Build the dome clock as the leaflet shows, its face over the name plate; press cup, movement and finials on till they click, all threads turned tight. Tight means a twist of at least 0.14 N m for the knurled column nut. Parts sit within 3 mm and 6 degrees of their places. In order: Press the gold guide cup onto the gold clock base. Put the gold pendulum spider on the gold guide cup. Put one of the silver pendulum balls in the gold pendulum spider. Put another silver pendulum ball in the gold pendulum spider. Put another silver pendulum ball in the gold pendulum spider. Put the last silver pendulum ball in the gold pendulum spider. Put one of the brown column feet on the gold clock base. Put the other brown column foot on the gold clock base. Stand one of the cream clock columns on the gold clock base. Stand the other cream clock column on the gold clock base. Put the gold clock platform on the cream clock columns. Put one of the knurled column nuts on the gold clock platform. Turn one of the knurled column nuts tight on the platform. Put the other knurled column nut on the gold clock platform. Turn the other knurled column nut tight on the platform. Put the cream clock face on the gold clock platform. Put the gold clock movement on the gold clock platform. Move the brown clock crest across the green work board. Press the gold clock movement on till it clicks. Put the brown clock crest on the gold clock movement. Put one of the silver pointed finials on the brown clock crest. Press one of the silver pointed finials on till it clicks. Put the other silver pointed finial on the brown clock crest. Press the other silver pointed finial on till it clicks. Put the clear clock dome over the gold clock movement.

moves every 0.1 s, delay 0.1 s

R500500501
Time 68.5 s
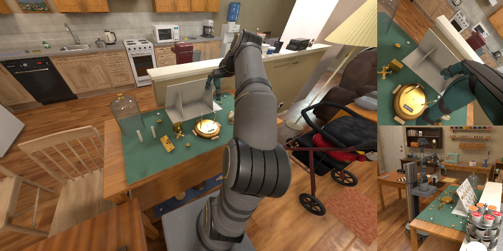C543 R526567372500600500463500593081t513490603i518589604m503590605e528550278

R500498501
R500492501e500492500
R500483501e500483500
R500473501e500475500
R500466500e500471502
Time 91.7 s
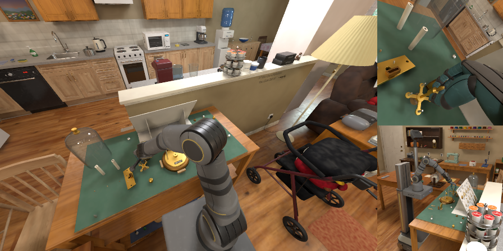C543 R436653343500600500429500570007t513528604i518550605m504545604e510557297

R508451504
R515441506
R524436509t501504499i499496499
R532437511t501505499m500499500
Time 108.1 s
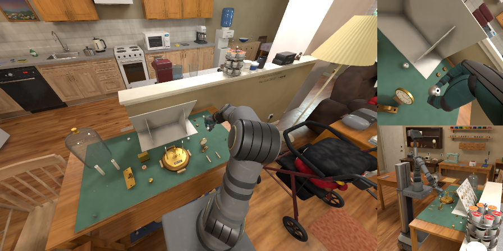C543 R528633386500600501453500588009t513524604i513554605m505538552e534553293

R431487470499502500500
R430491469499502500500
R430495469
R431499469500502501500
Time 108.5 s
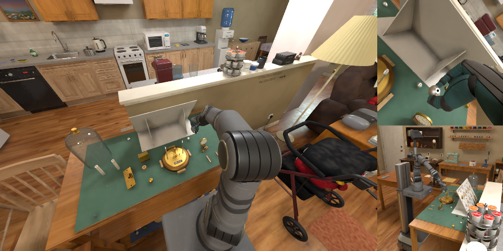C543 R506628376501600501455500589009t513524604i513554605m505538552e527550282

R432505470
R435512471500502501500
R446525477
R460537483
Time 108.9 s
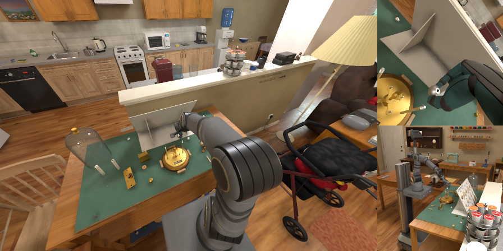C543 R485629366501600501456500590009t513524604i513554605m505538552e523550277

R476548491
R488552495
R495546498
R498536498
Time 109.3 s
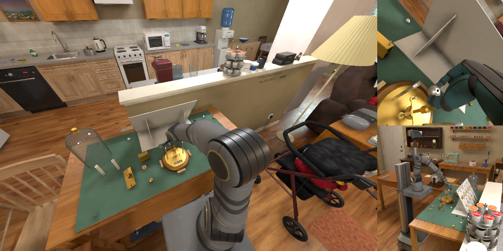C543 R475642362501600501457500590009t513524604i513554605m505538552e523551285

R499521499
hold
R501503501
hold
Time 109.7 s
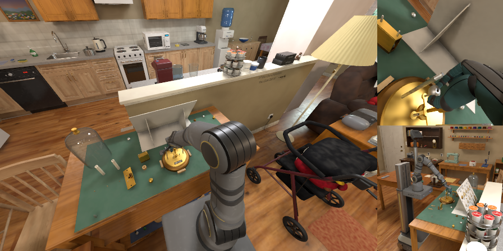C543 R474651361500600500457500590009t513524604i513554605m505538552e520552290

hold
hold
R501502503494500497500
R500503504488500495500
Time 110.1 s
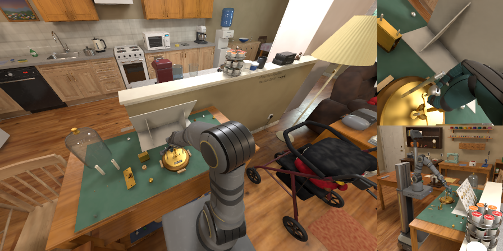C543 R475652362500600501457500590009t513524604i513554605m505538552e520552290

R500503504487500496500
hold
hold
R500499500499500500500
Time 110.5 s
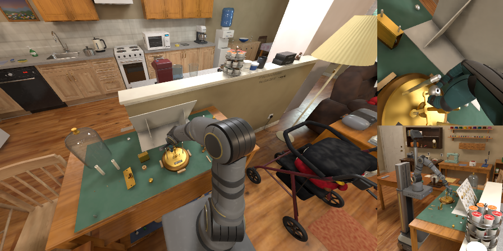C543 R475652362504599489457512590009t513524604i513554605m505538552e522554295

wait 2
R500500500
hold
R500501500500500501500
hold
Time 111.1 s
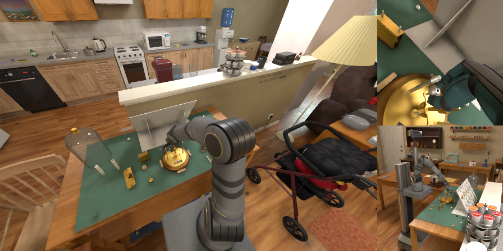C543 R474652362504599489457512590009t513524604i513554605m505538552e523554296

R501502500
R501503500
hold
R500503501
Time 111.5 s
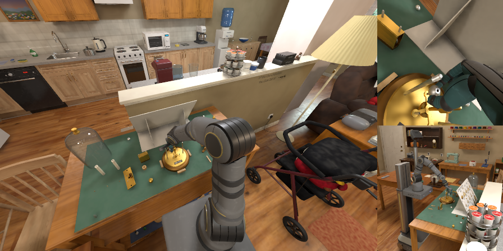C543 R475653362503599489457512590009t513524604i513554605m505538552e523554296

R500502501
R500502501
R500502500
R500503500
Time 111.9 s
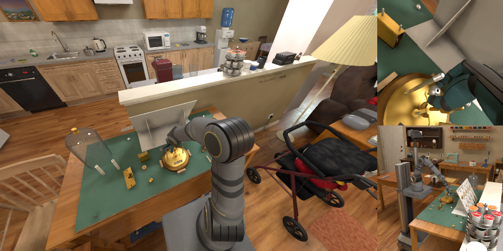C543 R474654362504599489457512590009t513524604i513554605m505538552e522554296

R500504500
R500505501
R501506501
R501507501
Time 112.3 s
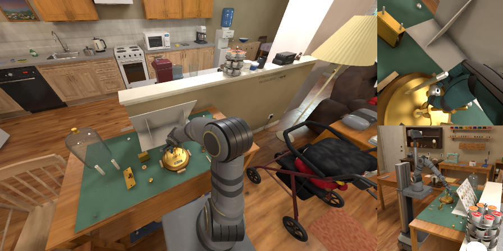C543 R474655362504599489457512590009t513524604i513554605m505538552e522555297

R501506500
hold
R500502500t500510497
hold
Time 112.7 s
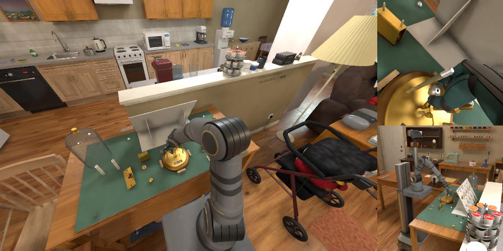C543 R475657362504599489457512590009t513524604i513554605m505538552e521555298

hold
hold
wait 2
R501500501
hold
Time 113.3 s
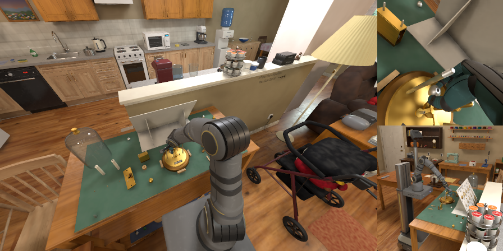C543 R474657362504599489457512590009t512524604i513554605m505538552e521555298

R502500501
hold
hold
hold
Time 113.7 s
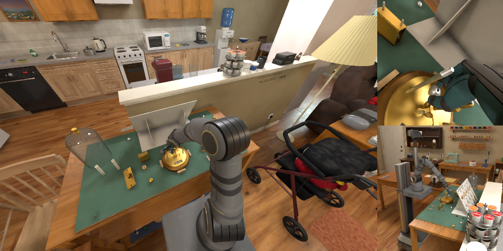C543 R475657362504599489457512590009t512524604i513554605m505538552e521555298

R500500501500501500500t500509498i501492498
Rt500504499i500497499
Rt500499500i500501500
R501498500t500499500i500501500
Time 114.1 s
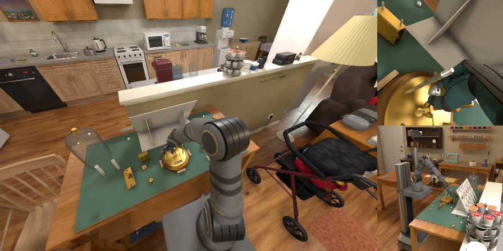C543 R475657362503599489458512590010t512524604i513555605m505538552e521555298

R501491500500499500500t500498500i500501500
R501481500t500498500i500502500
R500469500t500498500
R500459501t500498500i500502500m500499502
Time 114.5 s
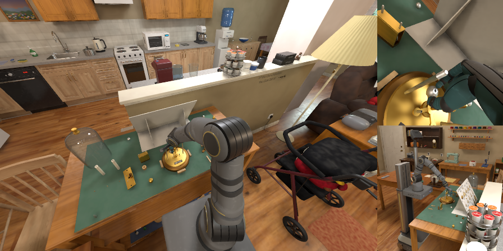C543 R475654362504599489458511590013t512522604i512557605m505538552e522555297

R502453502500501500500t500498500m500499506
R504452506500502500500t500497500i500503500m500499507
R511462514500506501500t500496500i500503500m500499506
R519477524500510503500i500503500m500500504e508500500
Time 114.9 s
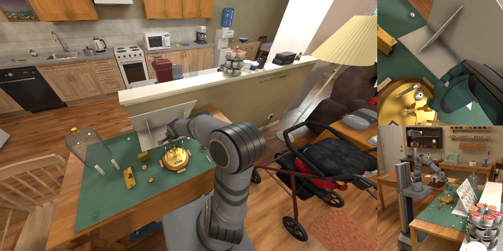C543 R475640363503599489459511590016t512519604i512560605m505536558e524552290

R528497536501518505500
R535512544502524506500
R539524549503530507500m500500501
R541530550504533507500
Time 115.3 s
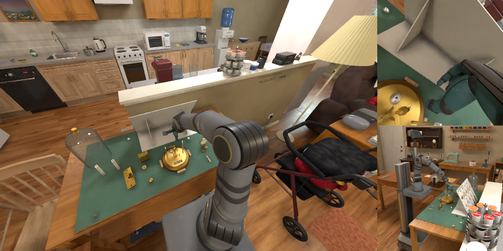C543 R483638374497599490476509597020t512517604i512562605m505536561e526552291

R541535550505535507500
R539538548506534507500
R535543543506531505500
R530546536506527504500
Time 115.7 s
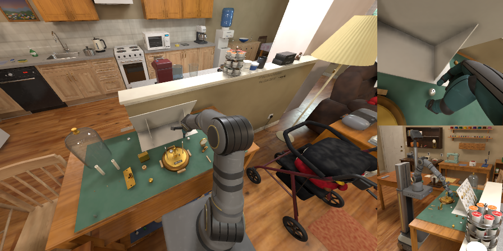C543 R495649389486599497511504599020t512517604i512562605m505536562e525557302

R521543525505519502500
R513535515
R506522508
hold
